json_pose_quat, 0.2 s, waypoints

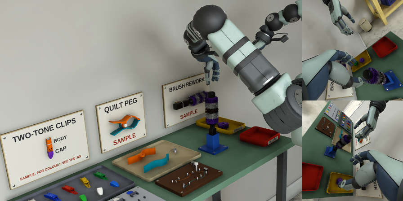R 464 -204 276, 1 0 -100, 51 86 1, 58, tips 12 4 105, 20 74 106, 5 74 106, -9 34 56. L 505 -12 274, 0 0 -100, -25 97 0, 44, tips 12 -11 105, 20 -68 105, 5 -67 105, -8 -34 56. Base. Camera -406 1071 641, 72 -62 -29, -67 -74 -8
{"right": {"position": [0.464, -0.204, 0.276], "rotation": [0.004, 0.264, 0.965, 0.002], "gripper": 0.058, "thumb": [0.012, 0.004, 0.105], "index": [0.020, 0.074, 0.106], "middle": [0.005, 0.074, 0.106], "ring": [-0.009, 0.034, 0.056]}, "left": {"position": [0.505, -0.012, 0.274], "rotation": [0.002, 0.125, -0.992, 0.000], "gripper": 0.044, "thumb": [0.012, -0.011, 0.105], "index": [0.020, -0.068, 0.105], "middle": [0.005, -0.067, 0.105], "ring": [-0.008, -0.034, 0.056]}, "base": [0.000, 0.000, 0.000]}

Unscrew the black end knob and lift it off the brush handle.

{"right": {"position": [0.465, -0.204, 0.275], "thumb": [0.012, 0.003, 0.105]}, "left": {"position": [0.505, -0.010, 0.274]}}
